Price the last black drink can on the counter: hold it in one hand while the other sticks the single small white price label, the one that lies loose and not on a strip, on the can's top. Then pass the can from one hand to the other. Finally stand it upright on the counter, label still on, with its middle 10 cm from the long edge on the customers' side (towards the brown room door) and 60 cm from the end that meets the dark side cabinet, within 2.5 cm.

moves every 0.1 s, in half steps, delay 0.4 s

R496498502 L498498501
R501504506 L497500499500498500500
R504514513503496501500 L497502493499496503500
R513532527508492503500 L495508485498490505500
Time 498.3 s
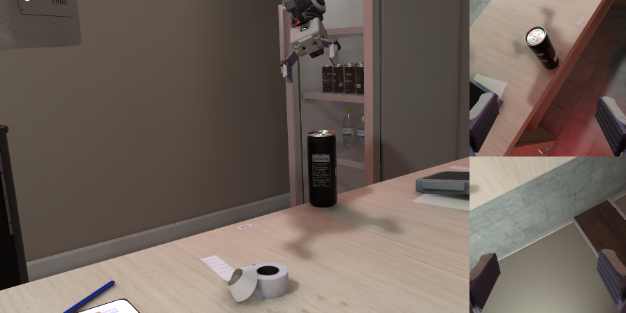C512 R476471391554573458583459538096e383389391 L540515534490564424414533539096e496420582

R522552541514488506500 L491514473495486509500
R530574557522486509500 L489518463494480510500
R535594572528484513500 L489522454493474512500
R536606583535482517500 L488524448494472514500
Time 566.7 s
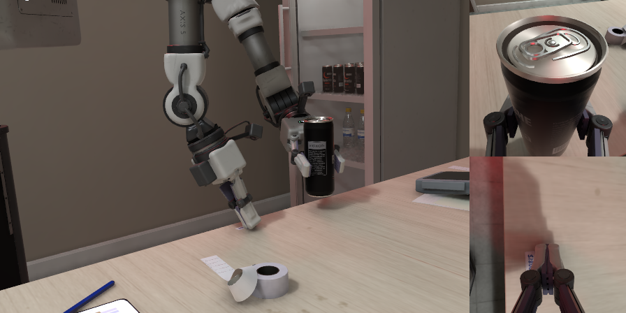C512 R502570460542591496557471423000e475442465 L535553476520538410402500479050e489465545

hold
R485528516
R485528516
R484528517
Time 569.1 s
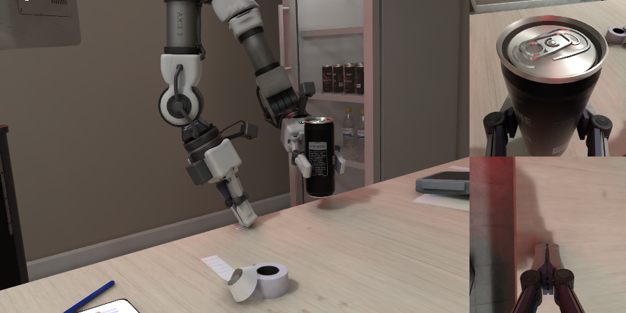C512 R500570463543590495556469423000e474443469 L536554476520538410402500479050e489465545

R482528513
hold
hold
R490516507
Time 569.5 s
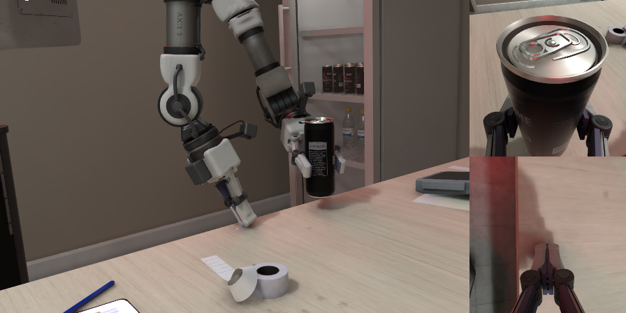C512 R500570463543590495556469423000e474443469 L536554476520538410402500479050e490465545

R496506502
R498496501
R501488502 L496496502
R501488502505500502500
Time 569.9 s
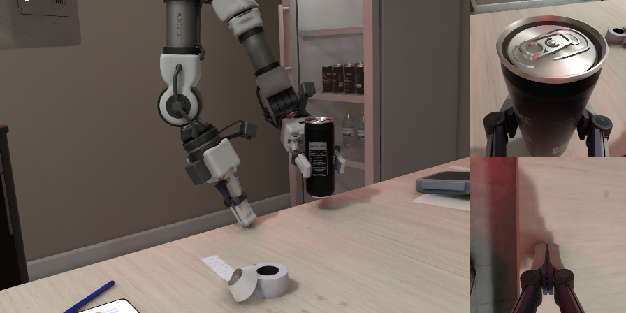C512 R500570463543590495556469423000e474443469 L536554476520538410402500479050e489465545

R502492504509500505500
R502498504511500508500
R504500505511500510500
R502500504513500509500
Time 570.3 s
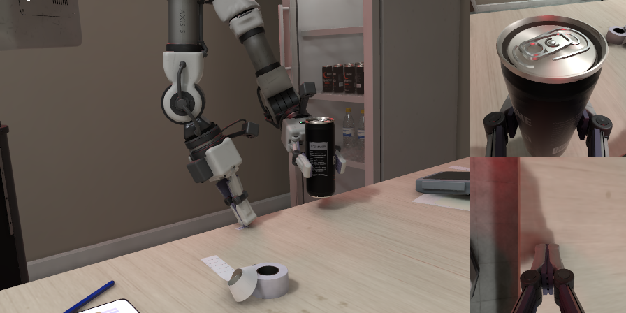C512 R500569463541591497557472423000e474441469 L536554477520538410402500479050e489465545

R504500505513500509500
R503500505513500509500
R503500505513500509500
R502500504513500509500
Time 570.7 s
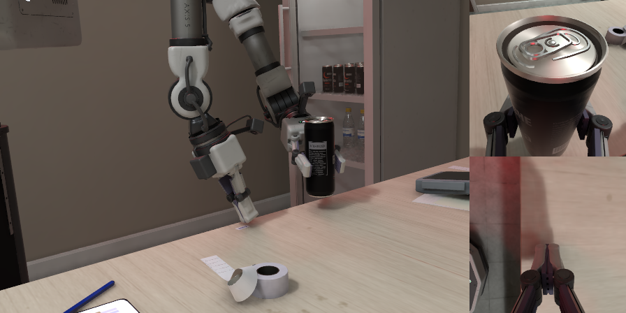C512 R501569464537593502558479421000e474440466 L536553477520538410402500479050e489464545

R502500504513500509500
R502502504511500508500
R499506503508500507500
hold
